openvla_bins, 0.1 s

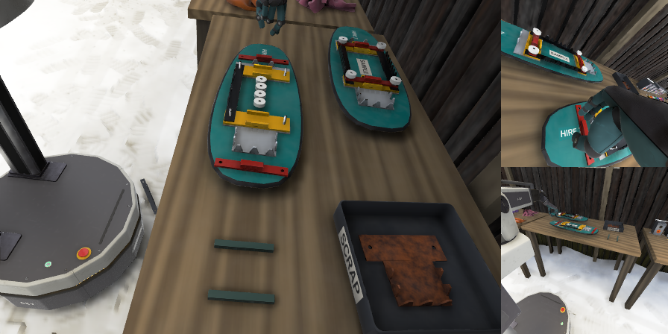R 50 -388 878, -11 68 73, 72 56 -41, 31, tips 15 24 122, 24 71 123, 6 71 123, -9 32 79, -18 32 70. Base. Camera 1338, 10 -67 -73

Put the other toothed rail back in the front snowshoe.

128 122 133 132 105 105 86 128 128 128 128 128 128 128 128 128 128 128 128 128 128 128 128 128 128
